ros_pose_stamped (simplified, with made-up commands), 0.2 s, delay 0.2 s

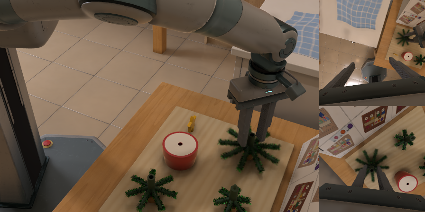R 647 -321 73, 0 0 -100, -92 -38 0, 36. L 582 -36 330, 0 0 -100, 0 -100 0, 128. Base. Camera 482 -978 726, -5 75 -65, 100 6 0
right_pose: {position: {x: 0.6468, y: -0.3213, z: 0.0730}, orientation: {x: -0.832, y: 0.555, z: 0.002, w: 0.001}}
right_gripper: {position: 0.0362}
left_pose: {position: {x: 0.5816, y: -0.0362, z: 0.3301}, orientation: {x: -1.000, y: 0.000, z: 0.001, w: 0.001}}
left_gripper: {position: 0.1280}
base: {forward: 0.0000, left: 0.0000, turn_left: 0.000}

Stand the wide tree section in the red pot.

right_pose: {position: {x: 0.6474, y: -0.3210, z: 0.0709}, orientation: {x: -0.832, y: 0.555, z: 0.000, w: -0.002}}
right_gripper: {position: 0.0002}
left_pose: {position: {x: 0.5815, y: -0.0360, z: 0.3302}, orientation: {x: -1.000, y: 0.000, z: 0.001, w: 0.001}}
base: {forward: 0.0000, left: -0.0001, turn_left: 0.000}
